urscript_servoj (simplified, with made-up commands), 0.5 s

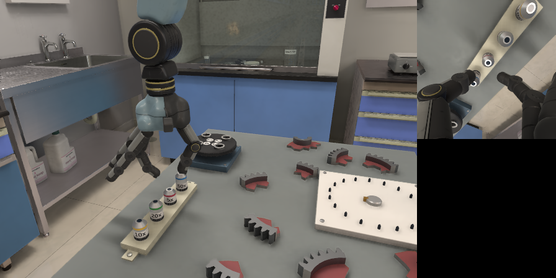R joints -1 62 -3 100 5 18 -29, 702 -12 104, 0 -1 -100, 91 41 0, 39, tips 0 -32 176, 30 123 159, 0 30 178, -30 123 159. Torso joints 901. Camera 463 552 428, 22 -89 -39, -97 -23 -3
servoj([-0.0221, 1.0822, -0.0442, 1.7533, 0.0893, 0.3054, -0.5113])
rq_move(189)
set_thumb([0.000, -0.032, 0.176])
set_index([0.030, 0.123, 0.159])
set_middle([0.000, 0.030, 0.178])
set_ring([-0.030, 0.123, 0.159])
set_torso([0.901])

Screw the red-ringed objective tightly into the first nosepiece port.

servoj([-0.0333, 1.1765, -0.0388, 1.7009, 0.0916, 0.2631, -0.4971])
rq_move(188)
set_index([0.030, 0.125, 0.156])
set_middle([0.000, 0.031, 0.178])
set_ring([-0.030, 0.125, 0.156])
